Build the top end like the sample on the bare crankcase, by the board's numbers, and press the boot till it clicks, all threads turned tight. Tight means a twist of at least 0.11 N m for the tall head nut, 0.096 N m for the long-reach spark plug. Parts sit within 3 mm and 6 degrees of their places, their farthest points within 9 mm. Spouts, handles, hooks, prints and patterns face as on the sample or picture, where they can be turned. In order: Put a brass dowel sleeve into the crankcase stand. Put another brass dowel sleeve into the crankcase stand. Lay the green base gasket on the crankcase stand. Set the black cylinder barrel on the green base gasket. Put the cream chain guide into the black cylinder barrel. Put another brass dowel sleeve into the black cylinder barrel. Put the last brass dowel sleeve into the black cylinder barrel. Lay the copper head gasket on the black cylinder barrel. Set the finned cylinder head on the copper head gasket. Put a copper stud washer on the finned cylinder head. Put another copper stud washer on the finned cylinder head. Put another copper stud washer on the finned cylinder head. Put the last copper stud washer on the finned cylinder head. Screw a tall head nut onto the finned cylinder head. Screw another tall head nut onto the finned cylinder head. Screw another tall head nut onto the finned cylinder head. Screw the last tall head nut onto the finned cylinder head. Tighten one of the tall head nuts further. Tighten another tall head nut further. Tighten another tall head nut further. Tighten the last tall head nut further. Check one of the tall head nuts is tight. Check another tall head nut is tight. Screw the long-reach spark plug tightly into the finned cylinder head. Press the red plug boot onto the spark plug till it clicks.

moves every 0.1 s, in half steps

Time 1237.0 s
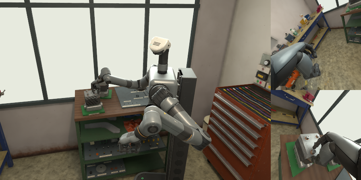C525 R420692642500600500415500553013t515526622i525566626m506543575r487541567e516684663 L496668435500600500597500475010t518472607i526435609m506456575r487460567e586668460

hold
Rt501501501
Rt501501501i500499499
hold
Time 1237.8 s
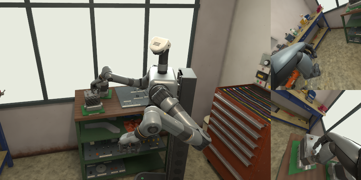C525 R419692642500600500401500516010t516527624i525565625m506543575r487541567e520682667 L496668435500600500597500475010t518472607i526435609m506456575r487460567e586668460

R497500501498450499500
R500500500498470499500
R500500500500486500500
R500498500
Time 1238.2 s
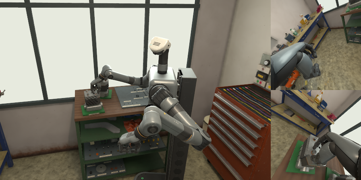C525 R419692642500600500400500496010t516527624i525565625m506543575r487541567e522680670 L496668435500600500597500475010t518472607i526435609m506456575r487460567e586668460

hold
hold
R495502502500474500500
R492504506500450500500
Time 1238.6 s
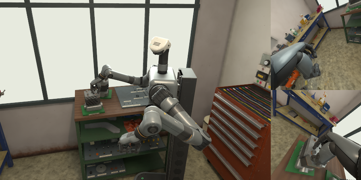C525 R418692642500600500401500483010t516527624i525565625m506543575r487541567e522679670 L496668435500600500597500475010t518472607i526435609m506456575r487460567e586668460

R494502504498462499500
hold
R500500500
hold
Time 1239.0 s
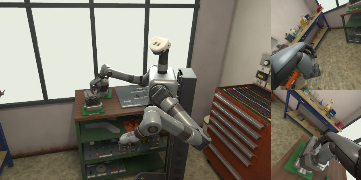C525 R418692643500600499404500472010t516527624i525565625m506543575r487541567e522677671 L496668435500600500597500475010t518472607i526435609m506456575r487460567e586668460

Rt501503500i500497500
Rt500506500i499495500
R500502500500502500500
R500502500500504500500t500505500i500495500
